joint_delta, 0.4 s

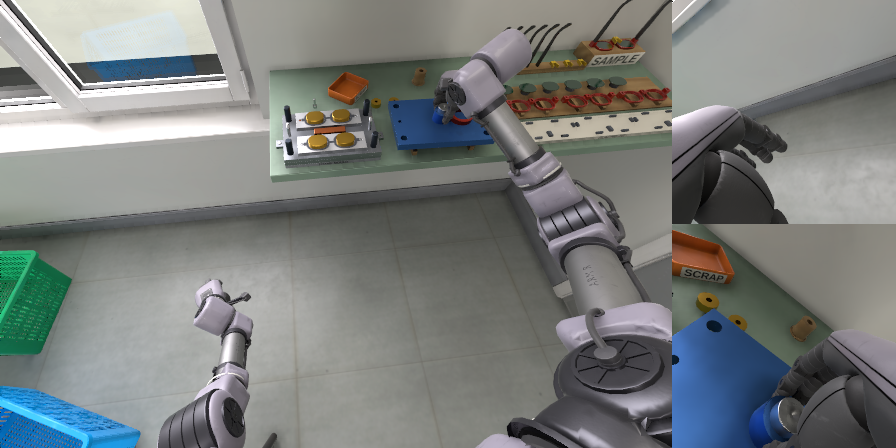R joints 23 57 94 36 -85 33, 514 -622 888, -2 -1 -100, 83 -55 -1, 29, tips 13 24 124, 22 69 126, 5 67 125, -12 42 56, -28 40 51. L joints 41 -14 2 -65 -15 65, 615 82 478, 0 0 -100, -100 0 0, 96, tips 15 12 123, 26 -105 124, 5 -106 125, -16 -106 122, -40 -102 103. Torso joints 288. Base. Camera 211 -40 1384, 38 -31 -87, -62 -78 0

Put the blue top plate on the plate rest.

R493504489511522467485t508545479i498474491m500478489r500500500l500500500 B500500500
